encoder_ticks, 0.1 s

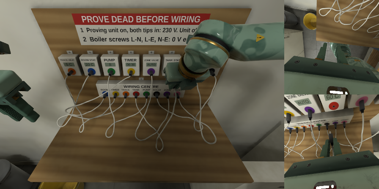R joints 125 37 -104 118 -127 86 -127, 503 -115 346, 55 8 -83, 13 -99 -1, 13. L joints 141 70 -106 131 151 -116 94, 345 284 366, 13 -4 -99, -9 -100 2, 30. Torso joints 344. Base. Head 0 39. Camera 149 0 592, 78 0 -63, 0 -100 0
3473,2464,860,3395,607,3027,602,13,3654,2849,840,3543,3769,728,3117,30,344,0,0,2048,2047,2492

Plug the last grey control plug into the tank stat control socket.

3459,2440,838,3310,592,3026,599,0,3654,2850,840,3543,3769,728,3118,30,344,0,0,2048,2049,2491
